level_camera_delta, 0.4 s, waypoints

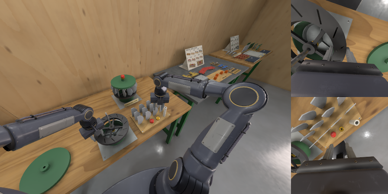R 86 493 442, 0 100 0, 100 0 -1, 39. L -287 572 282, 1 100 -1, -71 0 -70, 40. Base. Camera 672, 0 66 75, 100 0 0

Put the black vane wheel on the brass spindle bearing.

R500500500 L500509500501500499490 B500500500
